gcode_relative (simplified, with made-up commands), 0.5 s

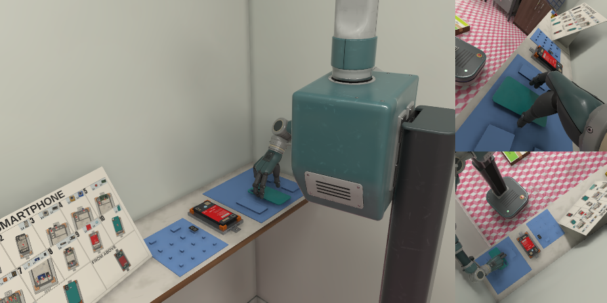R 462 -419 882, 0 2 -100, 18 98 2, 85, tips 15 -4 125, 24 96 126, 6 96 125, -10 40 66, -22 39 60. Base. Camera -190 711 1630, 54 -74 -41, -82 -57 -5

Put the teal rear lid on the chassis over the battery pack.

G91 G1 X0.0 Y0.0 Z0.0 A0.0 B0.0 C0.0 S80.6
M100 (thumb) 0.0 3.4 -1.0
M100 (index) -0.2 -5.4 -0.2
M100 (middle) 0.0 -6.0 -0.1
